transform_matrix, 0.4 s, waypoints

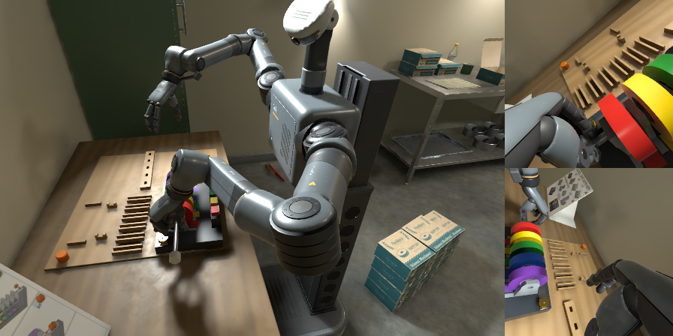R 469 -236 240, 0 0 -100, 75 66 -1, 95, tips 16 -9 123, 29 102 125, 6 103 124, -13 40 66. L 461 128 90, -23 0 -97, -97 6 23, 7, tips 16 -34 124, 24 -58 125, 6 -59 124, -14 -43 56. Base. Camera 394 718 673, -20 -80 -56, -97 23 2
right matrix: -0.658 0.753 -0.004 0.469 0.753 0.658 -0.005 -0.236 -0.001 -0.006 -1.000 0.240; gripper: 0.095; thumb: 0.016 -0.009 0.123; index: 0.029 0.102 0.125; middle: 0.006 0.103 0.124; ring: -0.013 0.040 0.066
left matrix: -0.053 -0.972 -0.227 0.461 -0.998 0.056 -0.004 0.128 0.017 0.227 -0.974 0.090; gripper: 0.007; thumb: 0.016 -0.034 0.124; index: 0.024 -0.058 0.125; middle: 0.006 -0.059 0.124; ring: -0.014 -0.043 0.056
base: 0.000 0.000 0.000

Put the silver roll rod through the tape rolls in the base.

right matrix: -0.658 0.753 -0.004 0.468 0.753 0.658 -0.005 -0.236 -0.001 -0.006 -1.000 0.240; index: 0.028 0.102 0.125
left matrix: -0.046 -0.973 -0.228 0.461 -0.999 0.050 -0.009 0.130 0.020 0.227 -0.974 0.108; gripper: 0.014; thumb: 0.017 -0.031 0.124; index: 0.025 -0.063 0.125; middle: 0.006 -0.063 0.125; ring: -0.013 -0.042 0.057
